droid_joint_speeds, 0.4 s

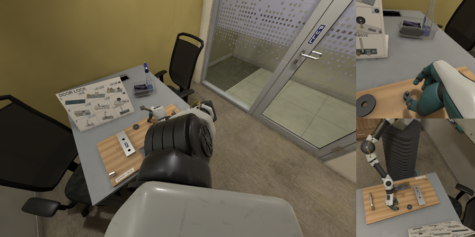R joints -31 52 75 -6 -27 131, 288 -650 73, 47 7 -88, 14 -99 0, 19, tips 15 23 124, 15 71 125, 7 44 74, -10 40 66, -21 39 59. Torso joints 448. Base. Head -83 51. Camera -2 -83 795, 8 -62 -78, -99 -12 0

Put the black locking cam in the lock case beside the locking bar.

[0.23, -0.19, -0.16, -0.02, -0.01, -0.24, 0.81, 0.000, 0.000, 0.000, 0.000, 0.000, 0.000, 0.000, 0.000, 0.000, 0.000, 0.000, 0.000, 0.000, 0.000, 0.000, 0.000, 0.000, 0.000, 0.000, 0.00, 0.00]
